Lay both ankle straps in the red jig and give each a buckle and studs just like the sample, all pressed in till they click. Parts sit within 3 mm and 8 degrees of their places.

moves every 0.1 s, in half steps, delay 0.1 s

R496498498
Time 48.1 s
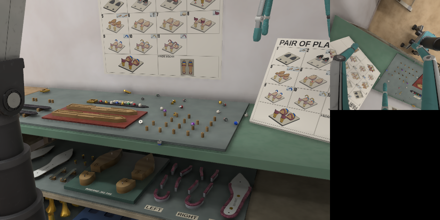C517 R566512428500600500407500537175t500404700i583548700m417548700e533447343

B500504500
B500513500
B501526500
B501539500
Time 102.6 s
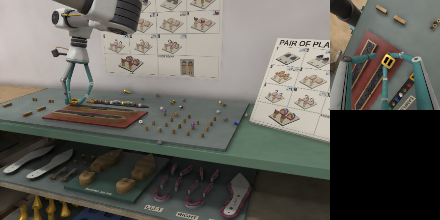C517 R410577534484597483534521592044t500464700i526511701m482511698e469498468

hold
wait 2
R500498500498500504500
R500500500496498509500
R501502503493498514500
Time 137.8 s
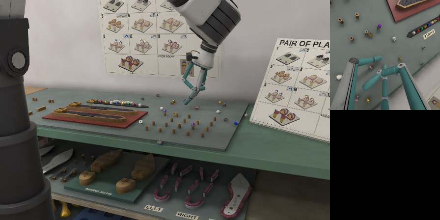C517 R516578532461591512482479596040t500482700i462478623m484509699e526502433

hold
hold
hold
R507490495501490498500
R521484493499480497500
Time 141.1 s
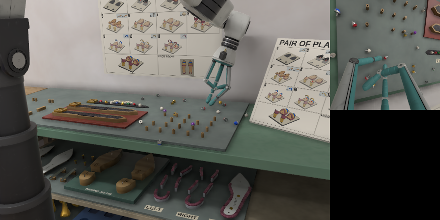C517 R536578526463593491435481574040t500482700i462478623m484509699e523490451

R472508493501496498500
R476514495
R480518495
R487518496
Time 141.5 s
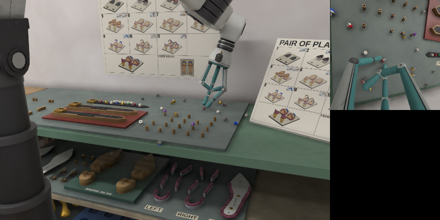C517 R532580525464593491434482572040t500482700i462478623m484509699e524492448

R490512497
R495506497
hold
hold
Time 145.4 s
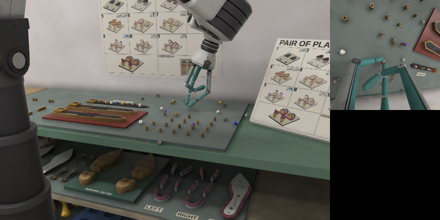C517 R514578523463593508418464545033t500488699i462478623m488506700e531501425

R347488477561448494500
R347490477560450491500
R347494477559452489500
R349496478559454484500
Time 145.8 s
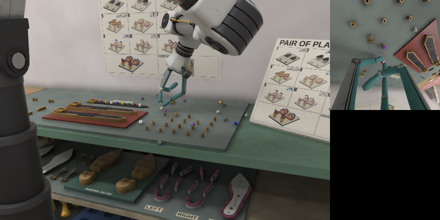C517 R491576520461588528410458506033t500488699i462478623m488506700e531506409

R349498478560456482500
R347498477559456480500
R347500477560458478500
R347502477561460474500
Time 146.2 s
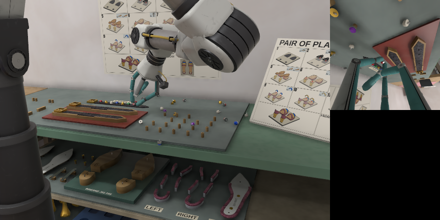C517 R467576518459580545409470471033t500488699i462478623m488506700e527513399

R349504478560462472500e419564443
R349504478561462470500e408566442
R350506479563464466500e395564442
R352510479562466463500
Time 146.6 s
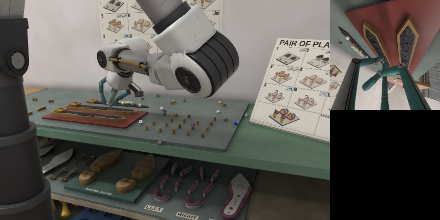C517 R443576515458568560416497445033t500488699i462478623m488506700e515523391

R363514480560470463500
R377516483555474464500
R405518485544482473500
R434518490529488481500
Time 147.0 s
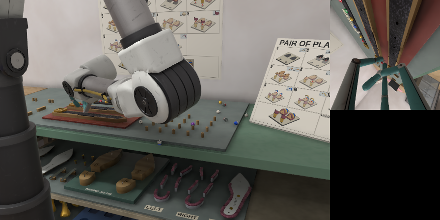C517 R421577513458554573430533436033t500488699i462478623m488506700e497532382

R461512492516494490500
R483506498
hold
hold
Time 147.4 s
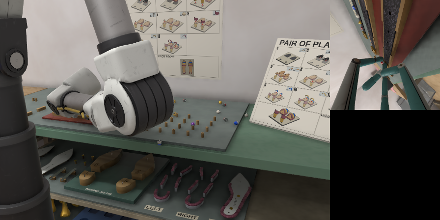C517 R413579512459547578437546438033t500488699i462478623m488506700e487535378

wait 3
R499500502
hold
R499502502
hold
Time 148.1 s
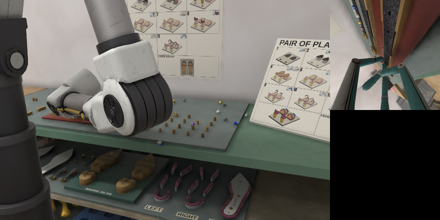C517 R413579512459547578437547438033t500488699i462478623m488506700e487535378

hold
hold
R498498499
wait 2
R501500498
R501504498502500501500
hold
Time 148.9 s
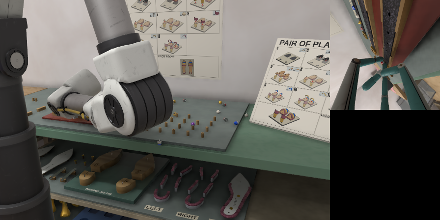C517 R413579512458547578437547438033t500488699i462478623m488506700e487535378

R501502498
R500500500
R500502500
R498504499
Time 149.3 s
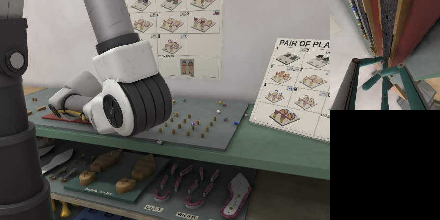C517 R413580512458546578436547438033t500488699i462478623m488506700e487535377

R498506499
hold
hold
hold
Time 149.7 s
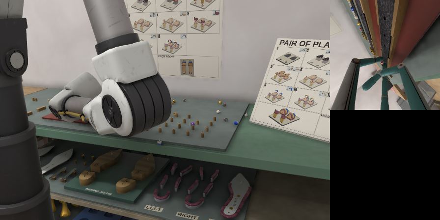C517 R413581512458546578436547439033t500488699i462478623m488506700e486535377

hold
hold
hold
Rt500498499m497502500
hold
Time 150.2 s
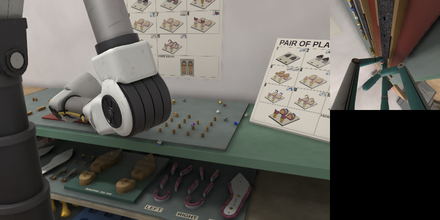C517 R413581512458546578436547439034t500488699i462478623m488506700e486535377

hold
Rt500496501
hold
Rm500501500
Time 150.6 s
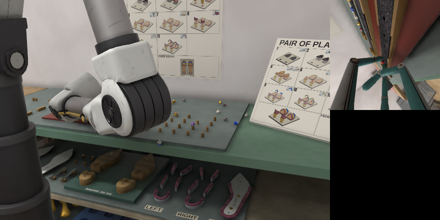C517 R413581512458546578436547438038t500484699i462478623m485507700e486535377

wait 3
R498486499
R498474499
R501466503491508509500
R503464508479518521500
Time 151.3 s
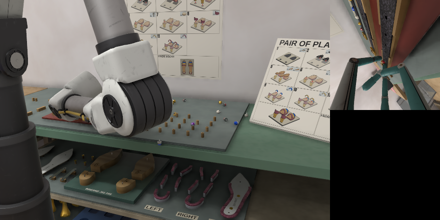C517 R413580512458546578436547439039t500483700i462478623m485508700e487535377

R508468515462534542500e481508511
R514470522448548557500e459516516
R517474528438562568500e431522518
R522478533435570571500e410524525
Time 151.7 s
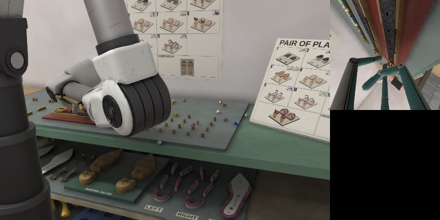C517 R415575514461552576421524443039t500483700i462478623m485508700e485536379

R523482536435574571500e389524531
R525484536436578569500
R527488535439582566500
R526488537441586562500
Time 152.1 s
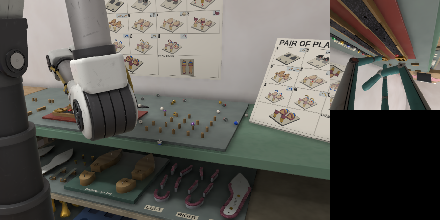C517 R420573519467564569406474479039t500483700i462478623m485508700e469540384

R528492538443590559500
R526492537443594557500e385492582
R528496538447598554500e437492589
R527496540451600552500e486492593
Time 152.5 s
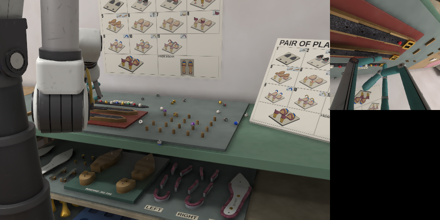C517 R425572525474576560424446536040t500482700i462478623m485508700e447540394

R529496541453602546500e498490595
R529496541456606545500e494486595
R529496541458608542500e497484594
R527498540461610539500e513482593
